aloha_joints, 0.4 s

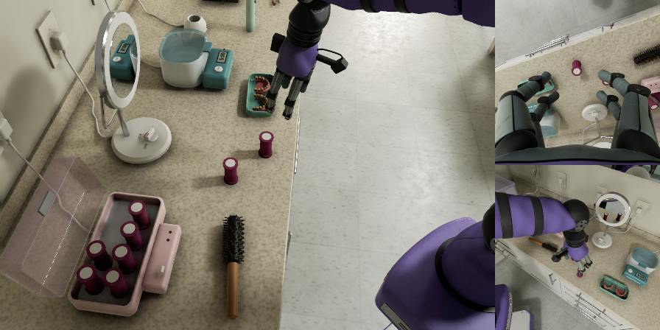R joints -6 14 10 94 0 66 -103, 518 131 197, 8 7 -99, -48 88 2, 71, tips 18 -48 147, 18 40 147, -18 40 147, -18 -40 147. Torso joints 476. Camera 54 592 806, 49 -38 -79, -60 -80 1
[-0.109, 0.251, 0.180, 1.644, -0.004, 1.152, -1.790, 0.57, 0.018, -0.048, 0.147, 0.018, 0.040, 0.147, -0.018, 0.040, 0.147, -0.018, -0.040, 0.147, 0.476]

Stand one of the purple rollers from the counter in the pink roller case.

[-0.070, 0.360, 0.230, 1.700, -0.001, 0.945, -2.049, 0.36, 0.018, -0.031, 0.147, 0.018, 0.029, 0.147, -0.018, 0.029, 0.147, -0.018, -0.029, 0.147, 0.476]
